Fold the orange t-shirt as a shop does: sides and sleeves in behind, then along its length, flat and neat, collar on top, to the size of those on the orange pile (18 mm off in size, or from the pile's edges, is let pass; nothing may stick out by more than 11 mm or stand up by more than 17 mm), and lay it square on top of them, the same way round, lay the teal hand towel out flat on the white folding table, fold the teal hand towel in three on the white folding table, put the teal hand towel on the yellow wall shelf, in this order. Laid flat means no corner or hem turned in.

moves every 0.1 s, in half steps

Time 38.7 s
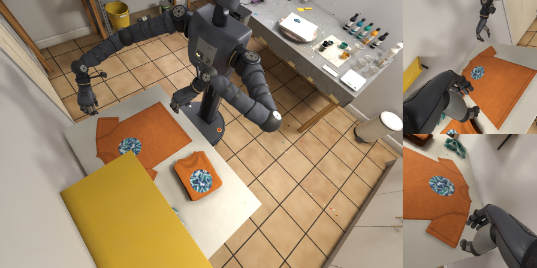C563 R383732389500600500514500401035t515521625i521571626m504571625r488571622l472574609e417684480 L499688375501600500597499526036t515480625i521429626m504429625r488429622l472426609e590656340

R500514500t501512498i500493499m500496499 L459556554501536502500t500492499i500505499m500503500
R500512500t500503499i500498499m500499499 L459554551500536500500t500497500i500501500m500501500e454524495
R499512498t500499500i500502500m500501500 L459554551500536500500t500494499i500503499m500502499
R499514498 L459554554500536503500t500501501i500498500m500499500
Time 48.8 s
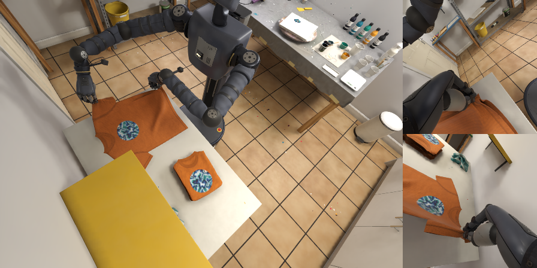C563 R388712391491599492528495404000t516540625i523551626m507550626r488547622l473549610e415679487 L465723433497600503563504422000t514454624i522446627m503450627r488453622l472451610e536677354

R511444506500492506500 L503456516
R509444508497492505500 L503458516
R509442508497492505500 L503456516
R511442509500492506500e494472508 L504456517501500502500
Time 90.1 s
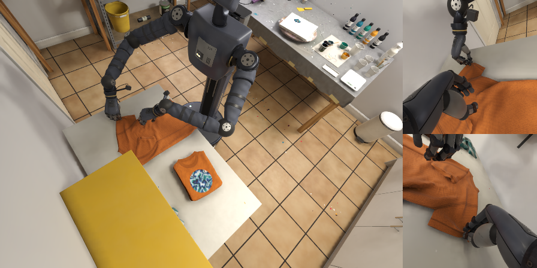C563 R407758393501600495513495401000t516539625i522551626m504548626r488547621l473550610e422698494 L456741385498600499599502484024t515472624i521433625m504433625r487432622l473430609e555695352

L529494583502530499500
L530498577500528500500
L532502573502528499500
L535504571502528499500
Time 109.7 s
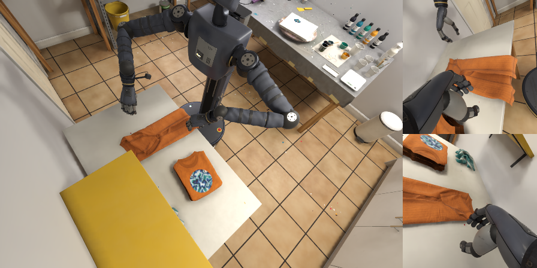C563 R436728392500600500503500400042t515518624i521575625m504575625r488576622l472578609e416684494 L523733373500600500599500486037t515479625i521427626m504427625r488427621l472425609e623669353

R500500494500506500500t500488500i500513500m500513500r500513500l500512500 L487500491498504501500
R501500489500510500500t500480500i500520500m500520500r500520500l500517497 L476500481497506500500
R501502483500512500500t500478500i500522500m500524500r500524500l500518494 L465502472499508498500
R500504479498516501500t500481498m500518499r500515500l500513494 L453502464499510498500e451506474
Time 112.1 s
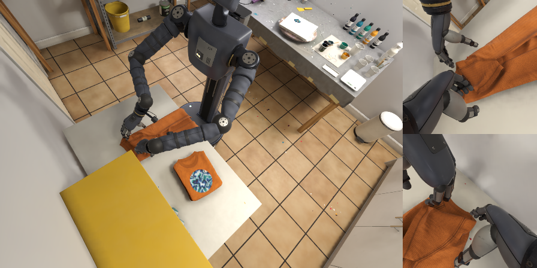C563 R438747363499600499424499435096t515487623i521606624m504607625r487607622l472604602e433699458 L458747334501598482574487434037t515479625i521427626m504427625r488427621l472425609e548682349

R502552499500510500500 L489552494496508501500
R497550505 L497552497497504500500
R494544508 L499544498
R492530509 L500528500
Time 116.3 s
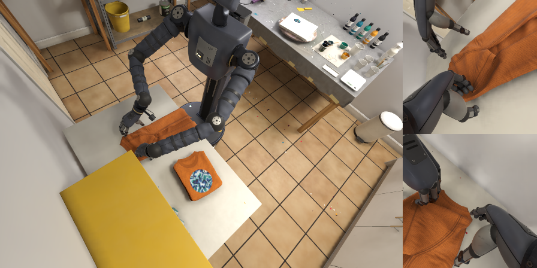C563 R434749369499600499422498437096t515488623i521606624m504606625r487607622l471604602e432701463 L457758333500598481572487432037t515479625i521427625m504427625r488427621l472425609e542688354

R539482530
R557488541 Li500495502
R566494549
R567496547
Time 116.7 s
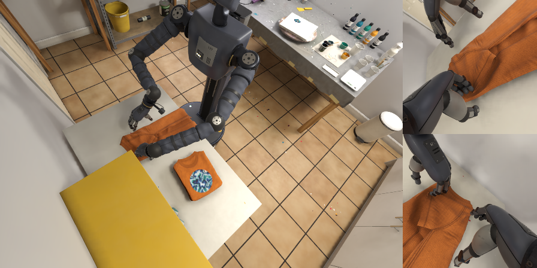C563 R446746377499600499422498437096t515488623i521606624m504606625r487607622l472604602e431703467 L457758333500598481572487432036t515479625i521428626m504427625r488427621l472425609e542688354

R565498544
R566504543e510516505 Li500494500
R571508542e513516500
R571510539
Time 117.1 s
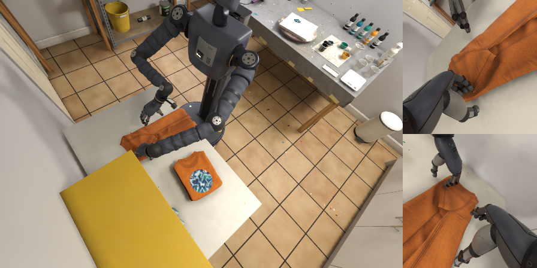C563 R463746388499600499422498437096t515488623i521606624m504606625r487607622l471604602e433707469 L457758333500598481572487432036t515479625i521428626m504427625r488427621l472425609e542688354

R564512534
R548520528
R529530515
R511540506 Li501495501
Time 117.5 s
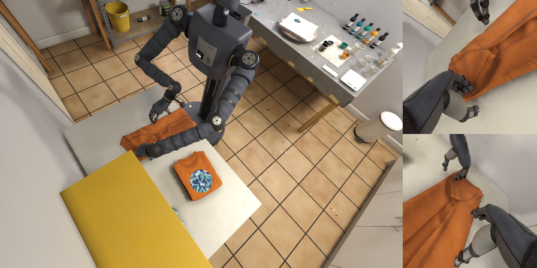C563 R472751393499600499422498437096t515488623i521606624m504606625r487607622l472604602e438712469 L457758333500598481572487432037t515479625i521427625m504427625r488427621l472425609e542688354

R498548504
R492544507e499506514
R491528508
R491514505
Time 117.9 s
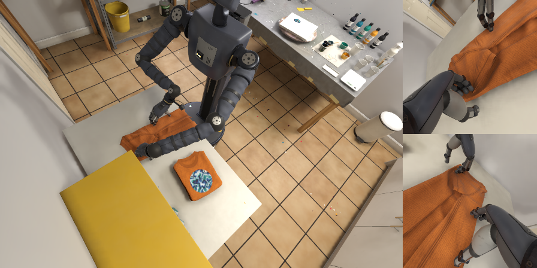C563 R471759395499600499422499437096t515488623i521606624m504606625r487607622l472604602e438714472 L457758333500598481572487432036t515479625i521428626m504427625r488427621l472425609e542688354

hold
Li500494500
hold
Rt500499500
L503504500t500506500i501488500m500495500r500494500l500494500
L503496500t500514500i501478500m500486500r500486500l500486500e503490495
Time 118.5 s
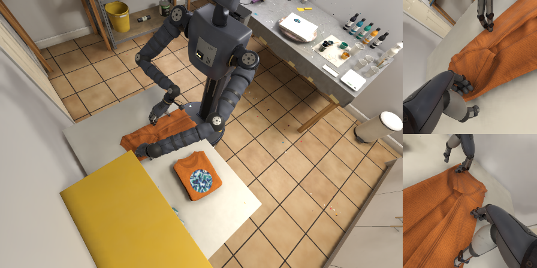C563 R471759395499600499422499437096t515487623i521606624m504606625r487607622l472604602e438714473 L457758333500598480572487432039t515480625i521425625m504426625r488425621l472423609e542688354

L502482499t500520500i501470498m500481500r500483501l500482498
L503462500i500474497r500486500
L507448502500496500500i500488498
Rt499501500m500501500 L517448501506488500500i499506501
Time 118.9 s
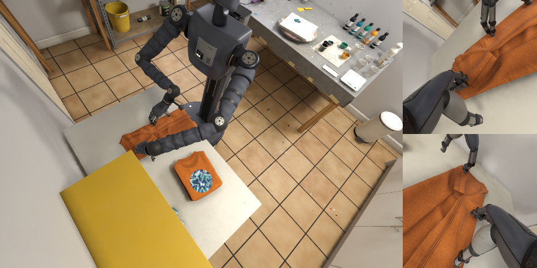C563 R470759395499600499422499437096t515487623i521606624m504606625r487607622l472604602e438713473 L458751333500598480573486433083t515499625i522394623m504407625r488407622l472405607e545684351

L533458501510480502500i499512503
L554464504511476504500
L573470511511474504500i500505501e602488468
L585472516513474502500e612484474
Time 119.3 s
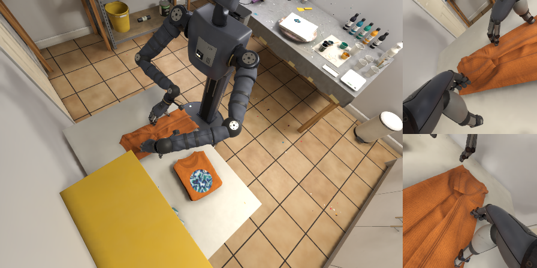C563 R470759395499600499422499437096t515488623i521606624m504606625r487607622l472604602e438713473 L469742334501599488583492445079t515500625i521406626m504407625r488406621l472405607e562681344

L591476522513474502500e613488484
L587482528513474502500e611488494
L581486533513474502500e601484500
Rt501500500 L570494538510474502500
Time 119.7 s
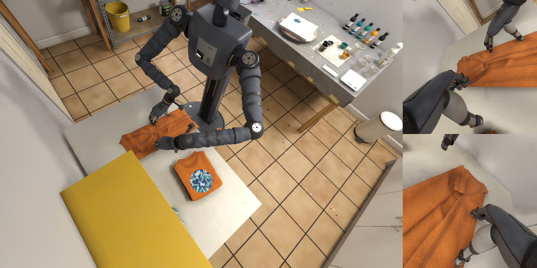C563 R470759395499600499422499437096t515488623i521606624m504606625r487607622l472604602e438713473 L488738340500600496593498463078t515500625i521407626m504407625r488406621l472405607e586678342

L558498543507472502500
Rt500499499 L551500546504472499500
Rt500498499 L549502550502470499500
Rt500497498 L548504556502470499500
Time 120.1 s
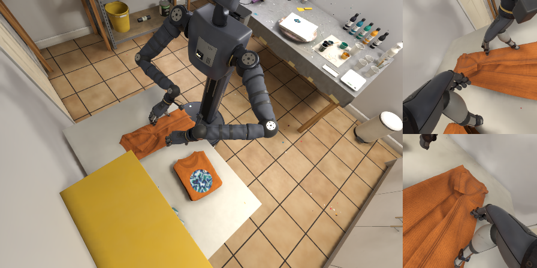C563 R470759395499600499422499437096t515487622i521606624m504606625r487607622l472604602e438713473 L499738348500600499598500480078t515500625i521407626m504407625r488406621l472405607e602676344

Rt500499500 L547504557503470500500
Rt500501501 L541504557500470500500
Rt500502502 L537504555500470500500
L532504552502470499500
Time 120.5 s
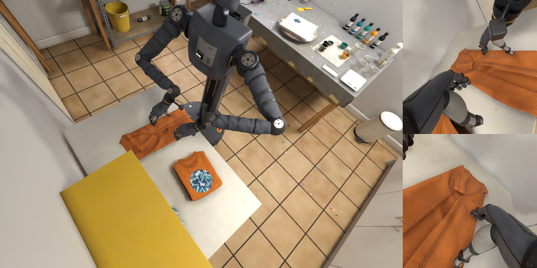C563 R470759395499600499422499437096t515487623i521606624m504607625r487607622l472604602e438713473 L510739362500600499600500506078t515500625i521407626m504407625r488406621l472405607e611676348

L525506547502470499500
L516508539500470500500
L506512537500470500500
L494522539500470500500
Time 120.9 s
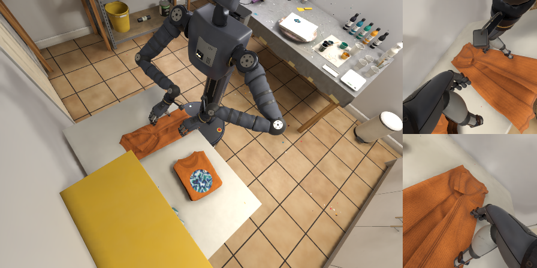C563 R470759395499600499422499437096t515487623i521606624m504607625r487607622l472604602e438713473 L514741372500600500596500528078t515500625i521407626m504407625r488406621l472405607e612681350

Rt500501500 L484534540498470501500
L482546537500470503500e456562507
L485554529500476503500e462556511
L492558512498486501500e481542514
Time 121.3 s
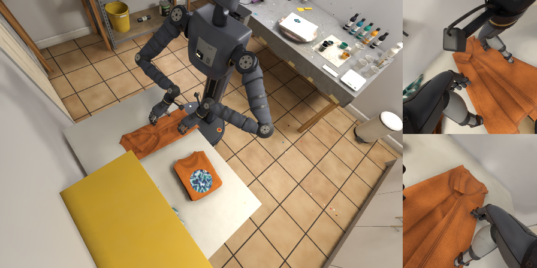C563 R470759395499600499422499437096t515488623i521606624m504607625r487607622l472604602e438714473 L510750379498600499588502548078t515500625i521407626m504407625r488406621l472405607e604693352

L500554500
L505540496
L505524496
hold
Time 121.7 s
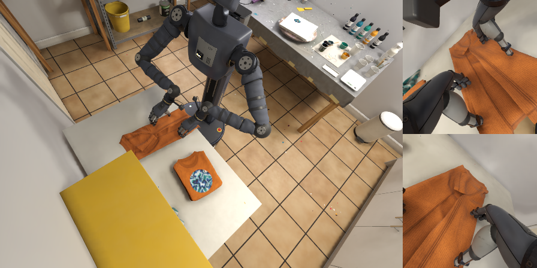C563 R470759395499600499422499437096t515488623i521606624m504607625r487607622l472604602e438713473 L511759379498600499587502550078t515500625i521407626m504407625r488406621l472405607e604697354

hold
hold
hold
hold
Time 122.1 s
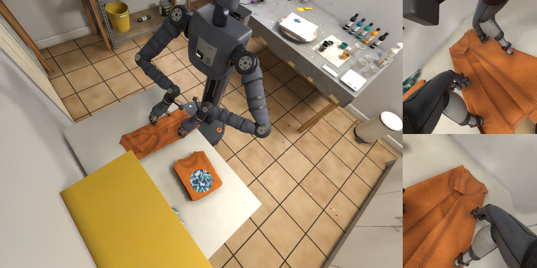C563 R470759395499600499422499437096t515488623i521606624m504607625r487607622l472604602e438713473 L511759379498600499587502550078t515500625i521407626m504407625r488406621l472405607e604697354

R498492501t500515502i500488501m500491500r500491500l501494503 L500492500500502500500t500492500i500507500m500509500r500509500l501507502
R498480501t500518502i500484501m500488500r500488500l501491505 L500482500t500489500i500511500m500512500r500512500l501511502
R497464500t500516501i500487500m500488500r500489500 L500464497500504500500t500489500i500511500m500512500r500512500l500511501
R494454500t500511500i500488500m500488500r500489500l500492504 L499452496500506500500t500490500i500511500m500512500r500512500l500512500
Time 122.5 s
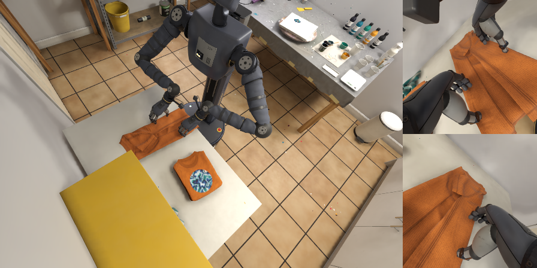C563 R470755395499600499422499437074t515504625i521591625m504595625r487596622l473596607e437713472 L511755379498600499588502548058t515490625i521417626m504418625r488418622l473416609e605695353

R486452499500494500500t500512500i500487500m500488500r500489500l500488502 L494452490500510500500t500490500i500512500m500512500r500512500l500512500
R476456494500486500500t500513500i500487500m500488500r500489500l500489502 L484458482500514500500t500491500i500512500m500512500r500512500l500512500
R460462484500484500500t500511500i500488500m500488500r500489500l500487500 L473462468500516500500t500490500i500506500m500505500r500505500l500505500
R446466478500482500500t500509500i500488500m500488500r500488500l500488500e462460511 L459466456500516500500t500498500m500501500r500504500l500503500e482466479
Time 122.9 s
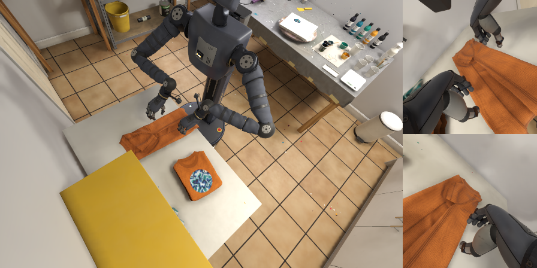C563 R465745393499600499427499431044t515519625i521575625m504580625r487581622l472581609e432707473 L508745374498600499592502540032t515478625i521431626m504432625r488431622l473430609e604689350

R438470471500482500500t500509500i500495500m500488500r500488500l500489500e464456513 L450470448500516500500t501486497i500510498m500505499e470468478
R433472468500482500500t500502500i500495500m500495500l500495500e469460513 L443472443500516500500t500497500i500503500m500502500
R432478464500482500500t500503500m500495500r500494500l500496500e474464512 L441476440500514500500t501491498i500505499m500503499
R435484464500482500500t501512497i500492499m500496499r500496500 L439482439500514500500t499502501i500497500m500499500
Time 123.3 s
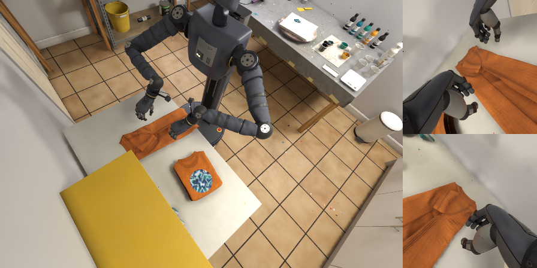C563 R452740388499600499436499423029t515525625i521567625m504570625r488570622l472571609e425699476 L497740364499600499595502530021t515471624i521436625m504434625r488433622l473431609e597683345

R443490465498484501500t500503500i500499500m500497500 L440490443500514500500i500498500
R451494465498486501500t501509498i500496499m500497499 L444494448500514500500
R458498467500490500500t499495501i500503500m500500501 L447498454498510501500
R463498469499492498500m500501500 L446500456498506501500t500501500
